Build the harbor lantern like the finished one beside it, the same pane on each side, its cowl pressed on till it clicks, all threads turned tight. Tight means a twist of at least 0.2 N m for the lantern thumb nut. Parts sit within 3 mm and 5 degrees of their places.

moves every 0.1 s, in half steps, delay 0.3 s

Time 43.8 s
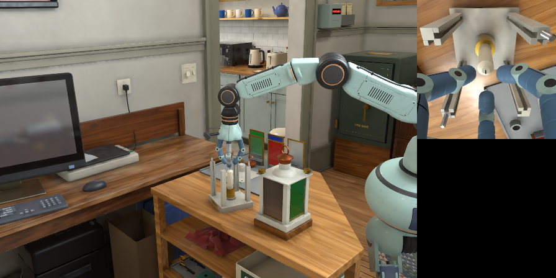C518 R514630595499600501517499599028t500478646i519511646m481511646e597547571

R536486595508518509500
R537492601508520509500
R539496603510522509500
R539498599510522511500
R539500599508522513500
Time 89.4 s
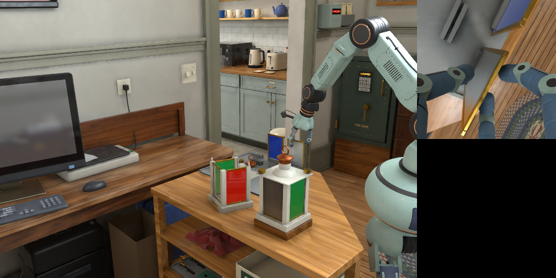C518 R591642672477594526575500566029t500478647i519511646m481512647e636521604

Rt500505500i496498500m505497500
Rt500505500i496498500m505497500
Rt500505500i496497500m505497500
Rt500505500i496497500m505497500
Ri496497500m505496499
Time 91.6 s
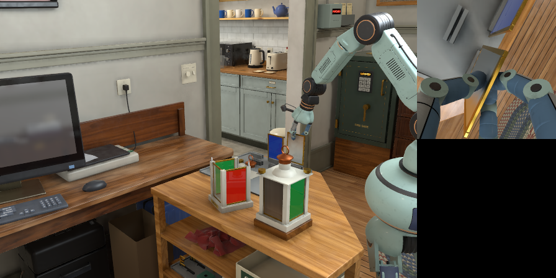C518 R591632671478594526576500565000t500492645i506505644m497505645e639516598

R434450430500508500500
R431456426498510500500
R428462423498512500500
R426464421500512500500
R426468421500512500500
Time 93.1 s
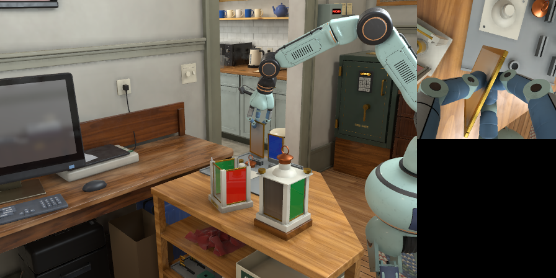C518 R537602614487594531591500541000t500492645i506505644m497505645e622516564

R473486470500502500500
R488494486
hold
hold
hold
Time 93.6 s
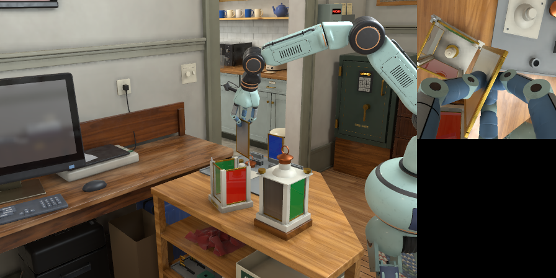C518 R525597600488594532593499536000t500492645i506505644m497505645e616521560

hold
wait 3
R500504500498504500500
R500510500498508500500
R500514500498510498500
R500516498498508498500
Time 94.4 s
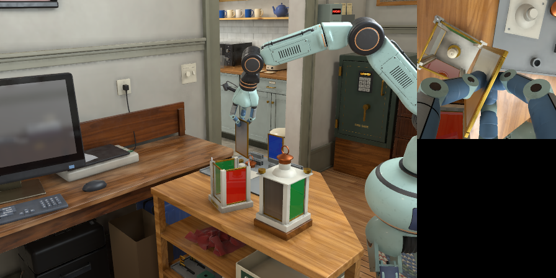C518 R525598600488594532594500535000t500492645i506505644m497505645e615521560

R500516498
R502514498500502500500
R502508500
hold
hold
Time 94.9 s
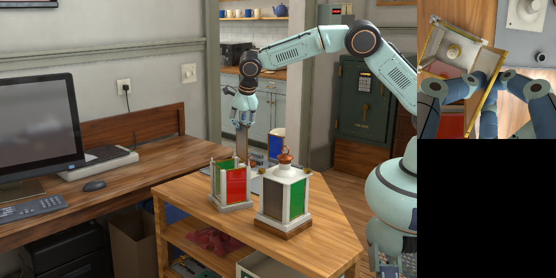C518 R525601600491595531595500530000t500492645i506505644m497505645e614523561

hold
R498500500
R498504500
R500508500
R500512500
R500512500
R500508500
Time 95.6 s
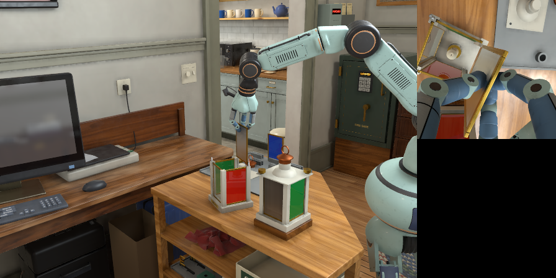C518 R525603600491595531595500530000t500492645i506505644m497505645e613523561

hold
hold
R500512498
R500528498
R502544500
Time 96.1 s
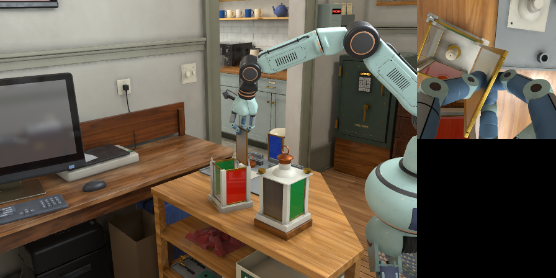C518 R525605600491595531595499530000t500492645i506505644m497505645e613524561

R502556500
R500564500
R500566498
R502564498
R502564500
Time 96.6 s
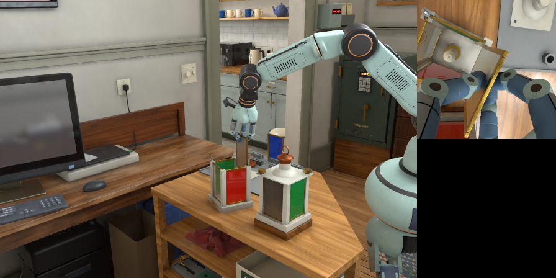C518 R525616600491595531595499530000t500492645i506505644m497505645e610527561

R500556498
R502548498
R502536498
R502524498
R502516498
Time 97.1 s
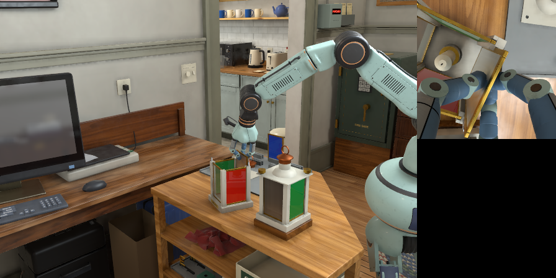C518 R525631600491595531596499530000t500492645i506505644m497505645e606532561

R500512498t500530477i466479465m534478462
R500508498t500511494i486492491m514491490
R502502498t500499500i501500500m499500500
Rt500497500i502501500m498501500
Rt500496500i504502500m496502500
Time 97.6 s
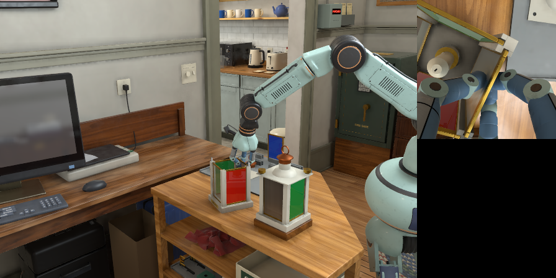C518 R525638600491595531596500529000t500492645i506505644m497505645e604534562

Rt500492500i506503501m490504500
Rt500491500i506503501m490503500
Rt500495500i505502501m491502500
Ri503501501
Ri502500501m498500501
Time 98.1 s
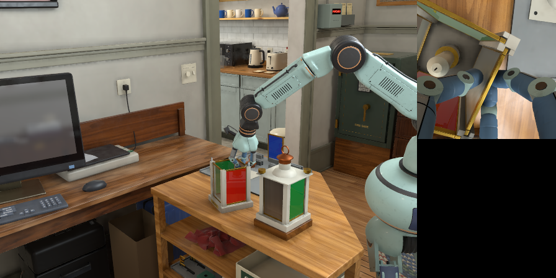C518 R525638600491595531596500530013t500484646i512508646m490509646e604534561

R500496500
R500482500i501500500
R498466500t500494501i506504500m495503500
R496456499500494498500t500487501i512507500m489506500
R495450495499486496500t500488500
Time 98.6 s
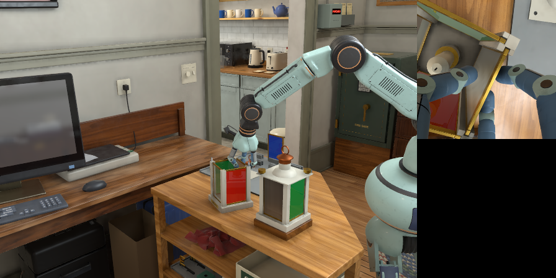C518 R525638600491595531596500530022t500480646i516509647m483510647e604534561

R493438485499474492500
R497426472498462488500
R509422456497448484500
R521420442497438482500
R532428434497434482500
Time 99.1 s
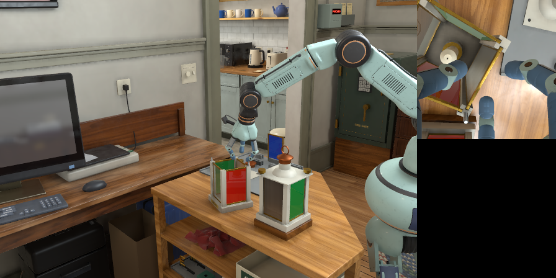C518 R524623597490595529590496543047t500468647i527516647m473515647e609528560

R537438431495430483500
R542450432495430485500
R544456434495430485500
R548462433498430486500
R546468436496430488500
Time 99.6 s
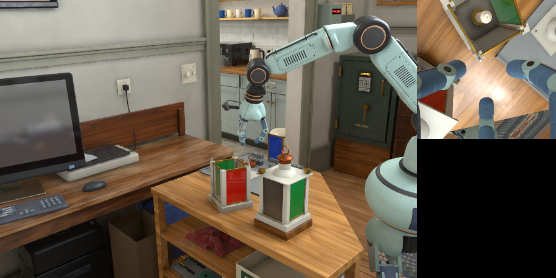C518 R532604581490597520548487587049t500467646i528516647m472516647e621516553

R546470438496430488500
R546472438496428490500
R547476440497428492500
R547478442497430492500
R545480444495430495500
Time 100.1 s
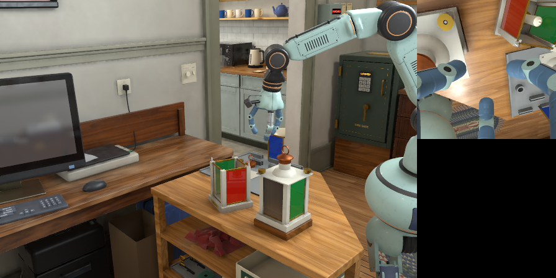C518 R544595563490599511484487598049t500467646i528516647m472516647e635508547

R545482444495430497500
R547482444497430496500
R545484444498430498500
R546486446496428501500
R546486446496428501500
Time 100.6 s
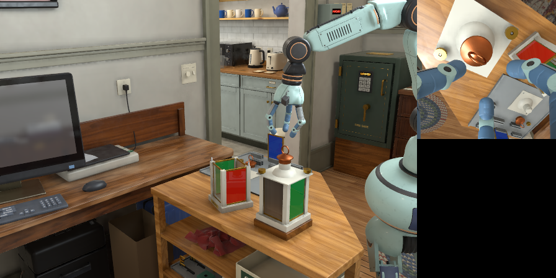C518 R556590548489599502431491571049t500467646i528516647m472516647e646504545

R546486446496428503500
R546488446497428505500
R548488447497430507500
R548488447497430507500
R546490448495430509500
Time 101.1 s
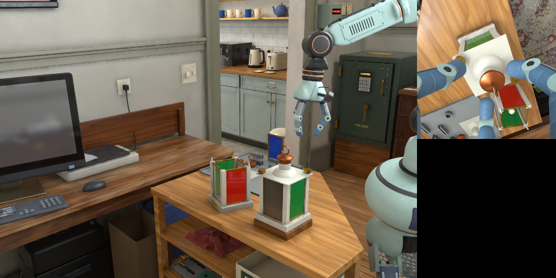C518 R570585531489599492401490506049t500467646i528516647m472516647e661500543

R548492447495428509500
R548492447498430511500
R548492447496430513500
R548492447496430515500
R550492447497430517500
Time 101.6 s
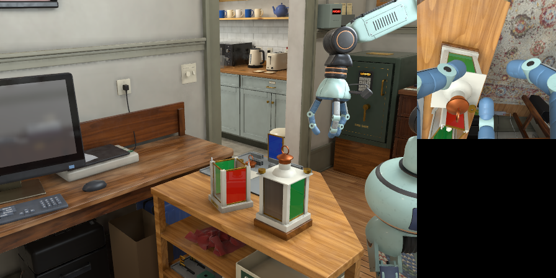C518 R581583518489598483415482450049t500467646i528516647m472516647e671498543

R550494447497432517500
R550494447497432517500
R550494447497432519500
R552494445497432521500
R550496449497438521500
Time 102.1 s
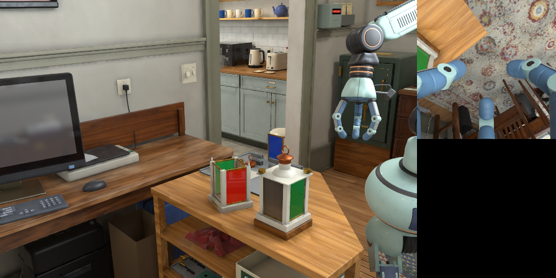C518 R595581503489596473466471410049t500467646i528516647m472516647e681498546

R531498468496462513500
hold
R498500500500498500500
hold
hold
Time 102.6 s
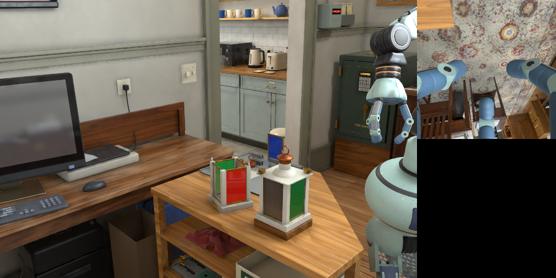C518 R607580490489593466523469408049t500467646i528516647m472516647e688498550

hold
B503501497
B508503492
B515504486
B521506480
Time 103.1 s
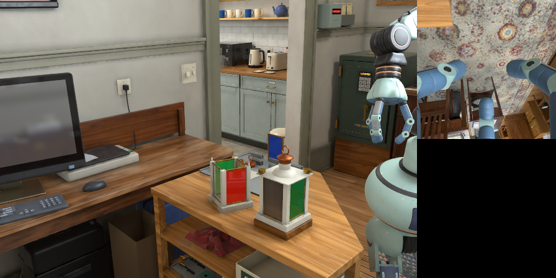C518 R607580491489593465523468408049t500467646i528516647m472516647e688498550

B527507474
B532509468
B538510463
B543511459
B548512454
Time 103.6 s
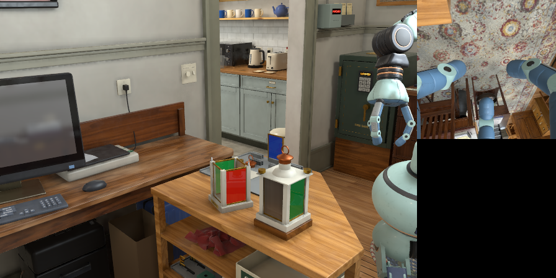C518 R604579484487593466516468406049t500467646i528516647m472516647e690498537

B551513450
B555514446
B559514442
B564515438
B566516437
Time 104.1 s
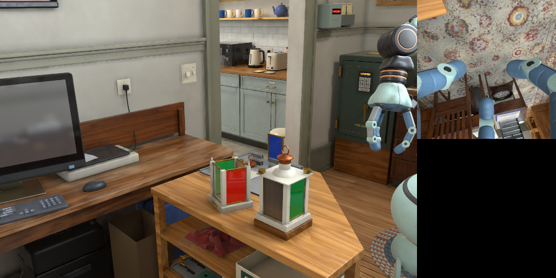C518 R599580473482593469501468405049t500467646i528516647m472516647e692498514

B568516434
B570516432
B570516432
B572517430
B573517430
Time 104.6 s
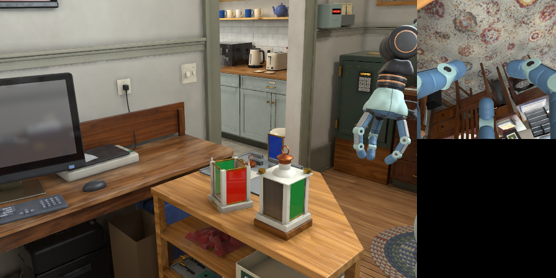C518 R586579457475593474479468408049t500467646i528516647m472516647e687498477

B573517430
B571516432
B570516432
B567516434
B565515436
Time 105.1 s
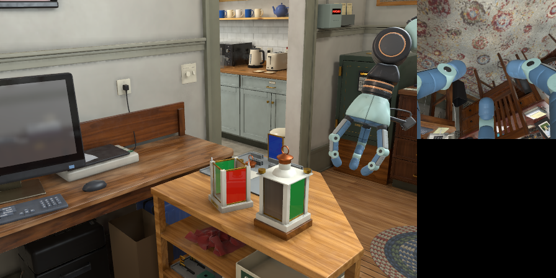C518 R567579444468593482453468417049t500467646i528516647m472516647e667498431

B561514440
B559514443
B555514447
B551513451
B545512456
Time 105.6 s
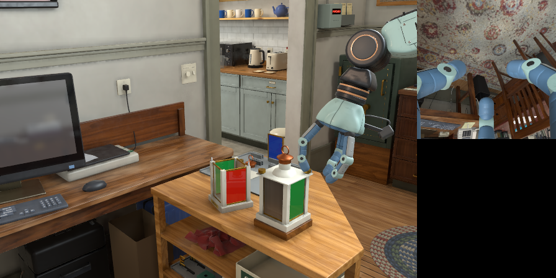C518 R549580438465593490435468431049t500467646i528516647m472516647e643498402

B541511460
B535509465
B530508471
B524507476
B519505482
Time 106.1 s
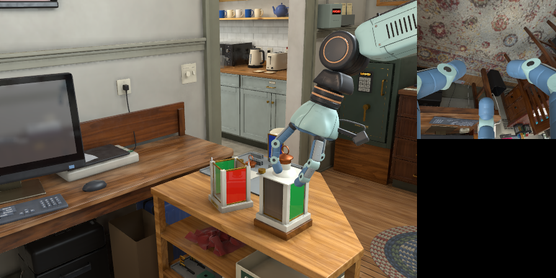C518 R536580435464593496425469442049t500467646i528516647m472516647e623498385

B513504488
B507502493
B503501496
B504500496
B509499492
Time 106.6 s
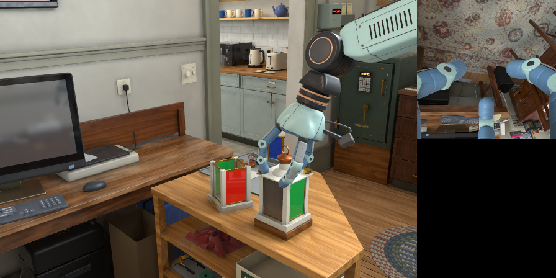C518 R530580435464593498421469447049t500467646i528516647m472516647e614498379

B515499486
B520499481
B525499476
B529498471
B534498467
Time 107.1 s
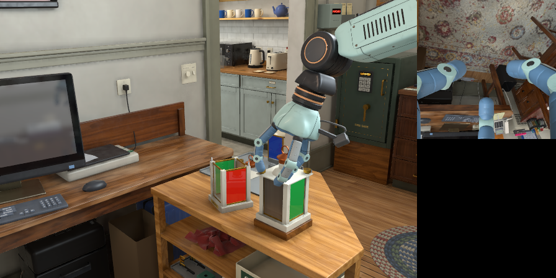C518 R527580437464593500419468450049t500467646i528516647m472516647e608498378

B539498463
B542497459
B547496454
B550496450
B553496448
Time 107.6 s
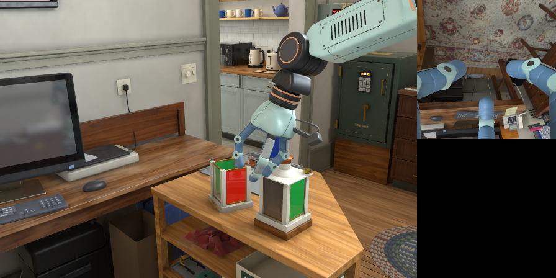C518 R517579443464593504414468459049t500467646i528516647m472516647e593498375

B558495444
B561494441
B564494438
B566494436
B568493433
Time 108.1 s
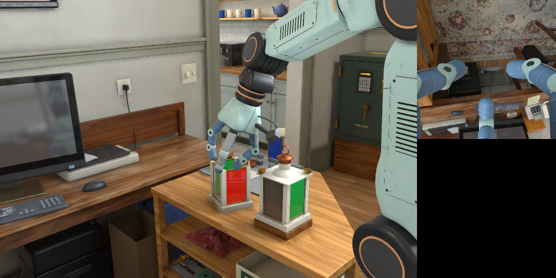C518 R499579458465593511407468479049t500467646i528516647m472516647e556498376

B569493432
B571493430
B574493428
B574492428
B574492428
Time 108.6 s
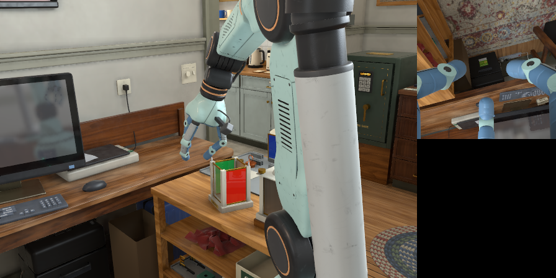C518 R483579480469593520405468503049t500467646i528516647m472516647e518498386

B574492427
B574493427
B575493426
B575492427
B573492429
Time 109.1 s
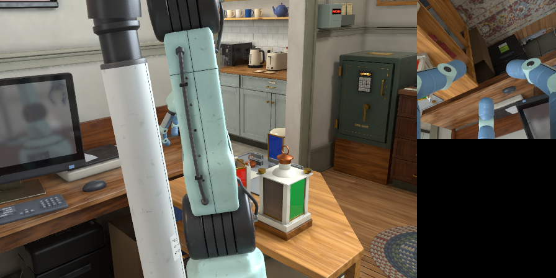C518 R473580505475593526409468526049t500467646i528516647m472516647e488498402

B571493430
B568494433
B567494434
B566494436
B564494438
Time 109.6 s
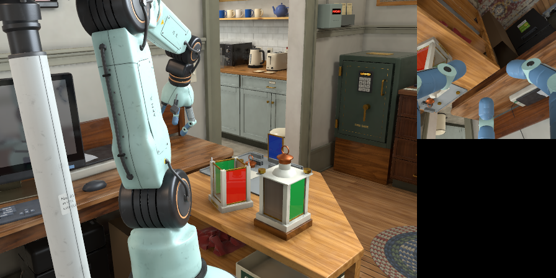C518 R470580536484593532420468552049t500467646i528516647m472516647e451498437

B561494441
B556495445
B552496449
B550496451
B546496456
